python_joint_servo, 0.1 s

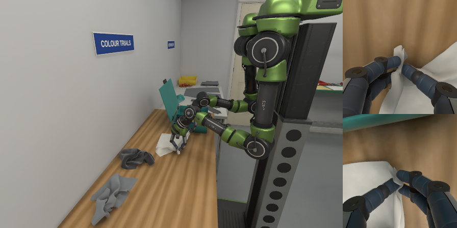R joints -21 -20 126 -17 -69 -155, 383 -141 929, 1 -1 -100, -100 7 -1, 0, tips 0 -9 145, 12 4 147, -12 4 147. L joints -28 -11 116 -18 -69 -153, 425 74 917, 0 0 -100, 100 -3 0, 0, tips 0 11 145, 12 -7 146, -12 -6 147. Torso joints 719. Base. Camera 276 944 1494, 20 -90 -38, -98 -21 0
right.servo_j([-0.359, -0.354, 2.198, -0.297, -1.202, -2.701])
right.gripper.move(0.000)
right.move_thumb(0.000, -0.009, 0.145)
right.move_index(0.012, 0.004, 0.147)
right.move_middle(-0.012, 0.004, 0.147)
left.servo_j([-0.487, -0.186, 2.025, -0.310, -1.206, -2.662])
left.gripper.move(0.000)
left.move_thumb(0.000, 0.011, 0.145)
left.move_index(0.012, -0.007, 0.146)
left.move_middle(-0.012, -0.006, 0.147)
torso.move(0.719)
base.move(0.000, 0.000, 0.000)

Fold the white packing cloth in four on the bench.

right.servo_j([-0.396, -0.440, 2.211, -0.330, -1.144, -2.638])
right.move_thumb(0.000, 0.012, 0.134)
right.move_index(0.012, -0.013, 0.138)
right.move_middle(-0.012, -0.013, 0.138)
left.servo_j([-0.518, -0.248, 2.046, -0.307, -1.164, -2.662])
left.move_thumb(0.000, -0.011, 0.134)
left.move_index(0.012, 0.008, 0.139)
left.move_middle(-0.012, 0.012, 0.138)
